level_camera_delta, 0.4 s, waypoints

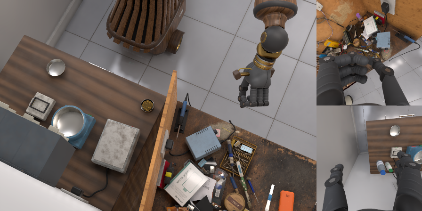R -694 1215 712, 0 100 0, 90 0 -43, 126, tips 0 -75 145, 23 74 147, 0 74 147, -23 74 147. L 213 1271 431, -29 79 -55, -39 43 82, 0, tips 0 0 145, 23 -11 108, 0 -12 108, -23 -11 108. Camera 2329, -4 95 32, 100 5 0

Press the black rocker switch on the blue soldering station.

R500500500 L503496489496505501500t500500500i500500500m500500500r500500500
